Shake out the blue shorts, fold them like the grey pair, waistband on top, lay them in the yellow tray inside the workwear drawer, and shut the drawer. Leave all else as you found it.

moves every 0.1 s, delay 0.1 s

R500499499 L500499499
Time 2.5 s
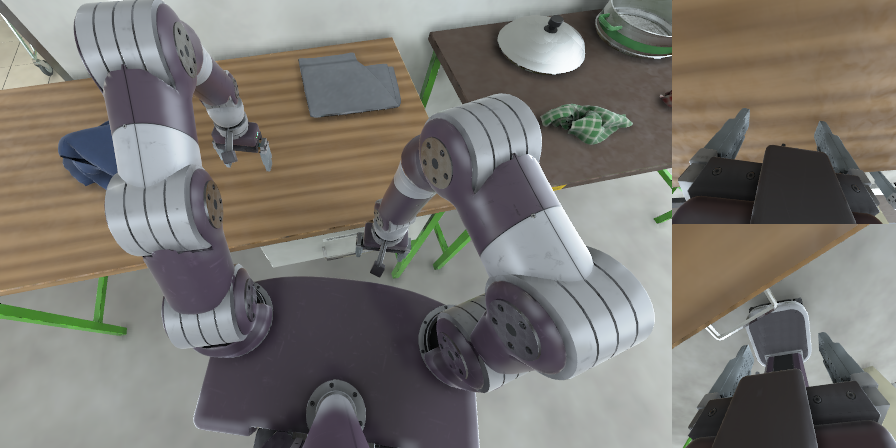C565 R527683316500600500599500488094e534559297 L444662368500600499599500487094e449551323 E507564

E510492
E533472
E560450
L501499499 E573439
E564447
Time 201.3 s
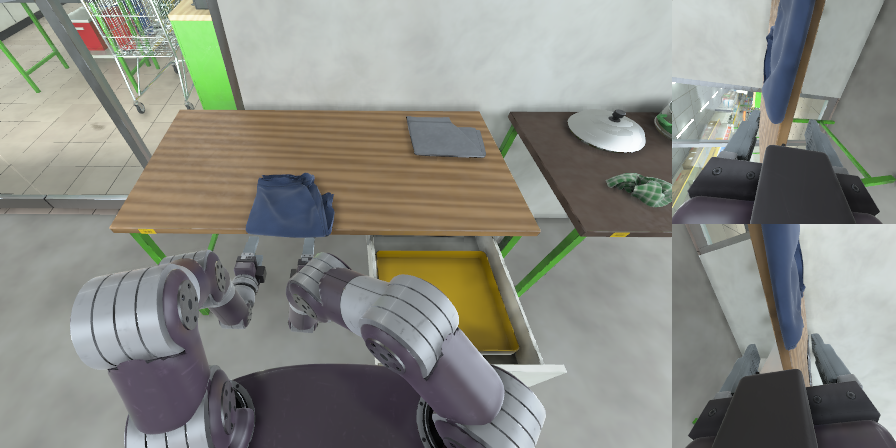C552 R480689375501522598500402522075e495611304 L440689375501522597500597478065e443608306 E500552

Le492497529
Le492497529
hold
Le493498529
Le493498529
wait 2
R501500505500500500510 L501500505501500500519e499501507
R501501512 L501501511
R501501517 L502501514e500503513
R500500518 L502500515500500501500
R501501517 L502500516
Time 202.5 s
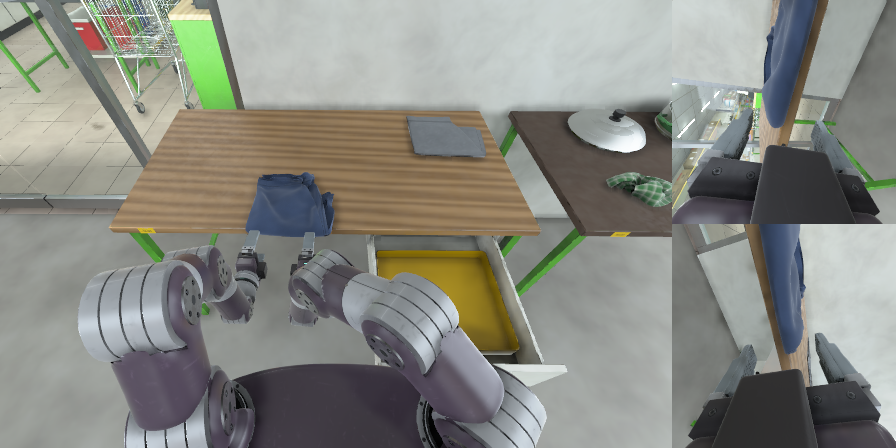C552 R480688379501521598500402521085e496612306 L441689379501521598500598479084e443609309 E500552

R500500518 L501499517e501501514
R501500519 L501500516
R501499519 L501499516
R501499518 L501498516
R501499517 L501498515
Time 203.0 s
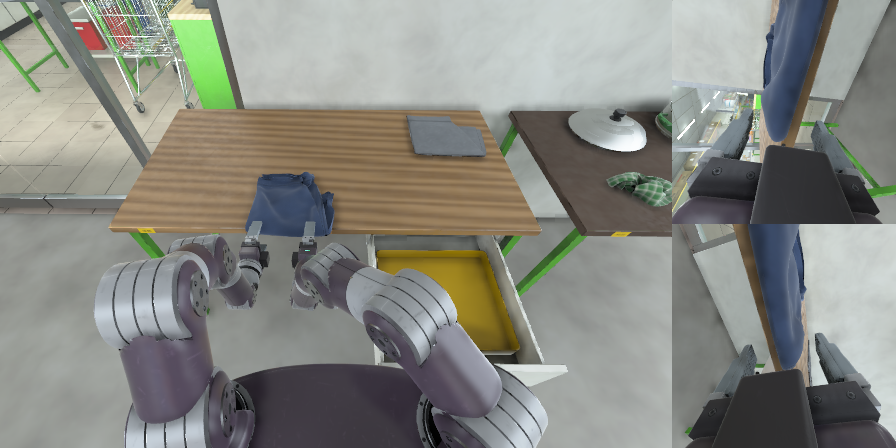C552 R480689391501521598500402521085e499615312 L441689389501522598500598478084e443610315 E500552

R501499516 L501499514
R501499514 L501498512
R501499508 L501498507
hold
hold
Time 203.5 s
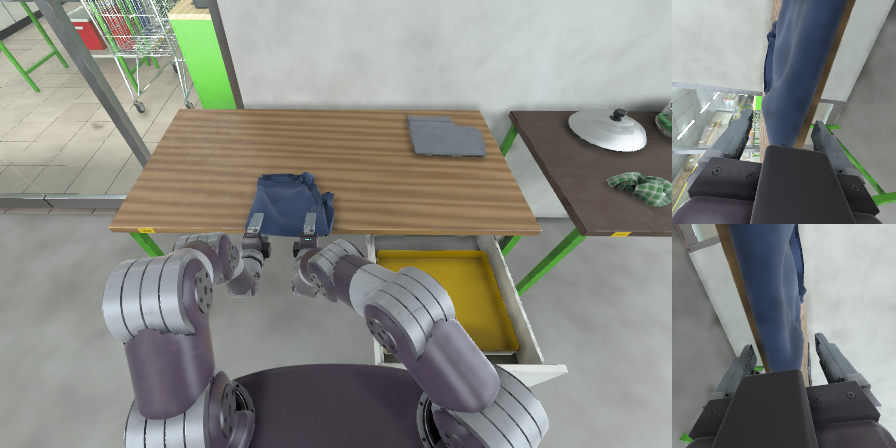C552 R481689398501521598500402521085e501616314 L441689395501522598500598478084e444611317 E500552

hold
R500499499500500500486 L501499499500500500486
hold
R501499499
hold
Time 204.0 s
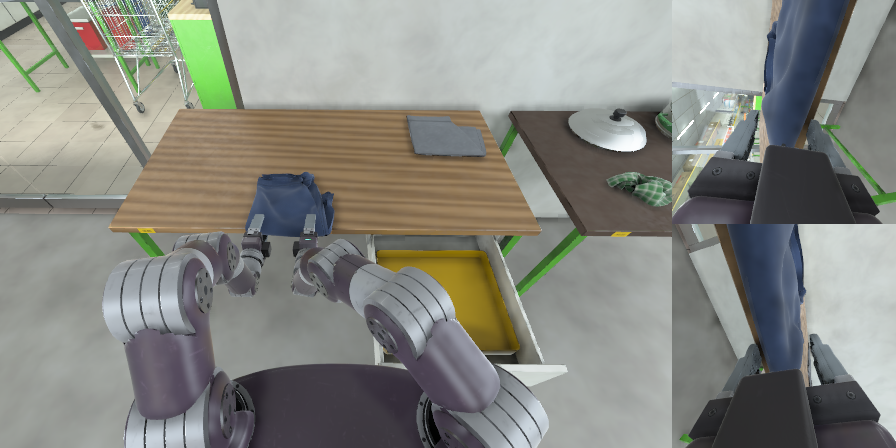C552 R480689398501522598500402522071e501616315 L441689395501522598500598478071e444611317 E500552

hold
R501499499500500500485 L501499499500500500486
hold
R501499499500500501486 L501499499500500500486
hold
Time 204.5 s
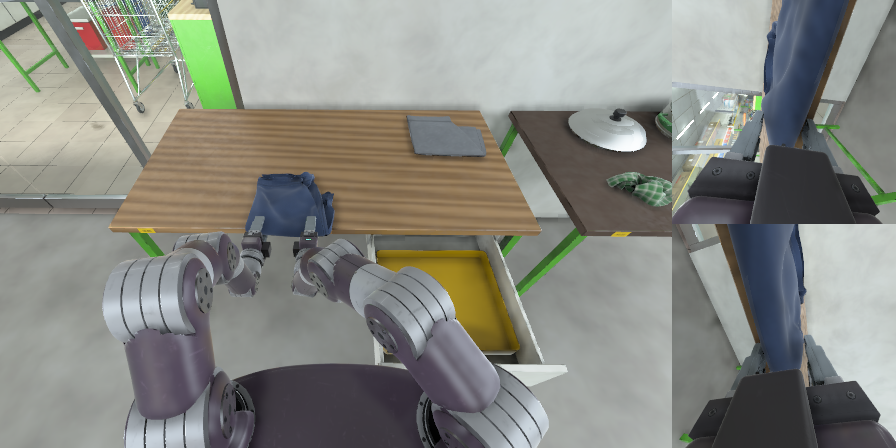C552 R481689398501522598500402522043e501616315 L441689395501522598500598478044e444611317 E500552

R501499499500500500500
hold
R500499499500500500490 L500498499501500501490
R501499499500500500490 L500498499501500500490
R501498500500500500496 L501499499500500500495
